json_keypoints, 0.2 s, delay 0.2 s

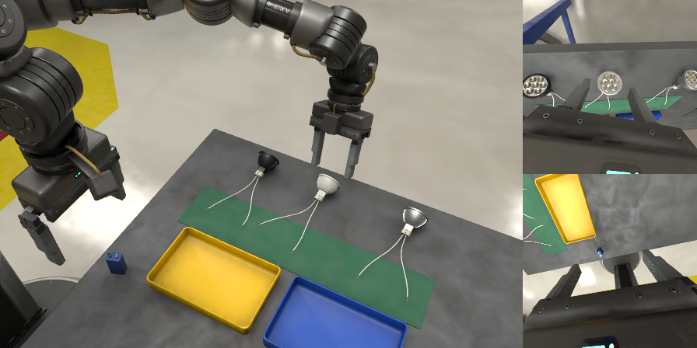R 456 35 242, 0 0 -100, 0 -100 0, 110. L 656 461 57, 8 -40 -91, 97 -19 17, 68. Camera 837 -205 751, -31 61 -73, 89 46 1
{"right": {"points": [456.3, 35.1, 362.1, 456.2, 100.0, 242.1, 456.2, -30.0, 242.2]}, "left": {"points": [646.2, 508.5, 166.3, 698.5, 452.4, 64.1, 613.9, 469.2, 49.1]}}

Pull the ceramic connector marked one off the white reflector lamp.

{"right": {"points": [455.7, 35.1, 362.3, 455.6, 100.1, 242.3, 455.7, -29.9, 242.4]}, "left": {"points": [648.9, 497.5, 138.0, 701.7, 441.5, 36.0, 617.1, 458.2, 20.7]}}
